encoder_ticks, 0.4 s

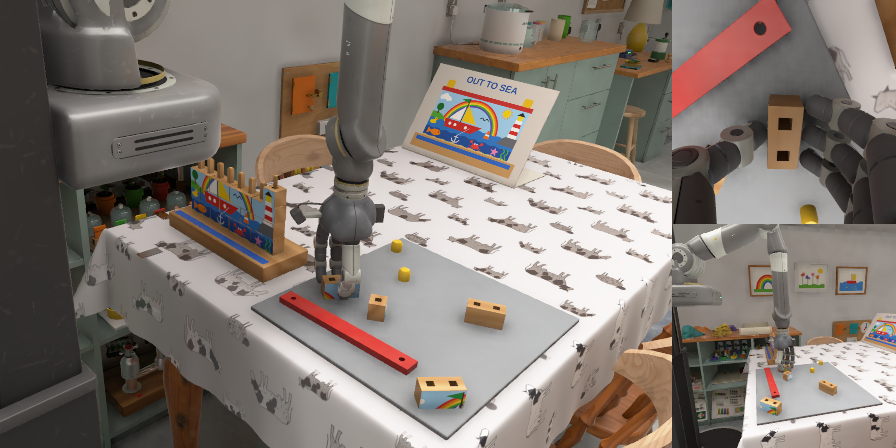R joints 7 60 2 118 -17 2 -45, 471 -24 41, 1 3 -100, 57 82 3, 33, tips 0 -28 175, 30 28 178, 0 28 178, -30 28 178. Torso joints 936. Base. Camera -275 -646 612, 68 59 -43, 68 -73 8
2122,2735,2073,3388,1857,2065,1536,33,0,-28,175,30,28,178,0,28,178,-30,28,178,936,0,0,2048

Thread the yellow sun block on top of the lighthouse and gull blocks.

2120,2745,2070,3384,1859,2055,1540,27,0,-24,175,30,24,178,0,24,178,-30,24,178,936,0,0,2048
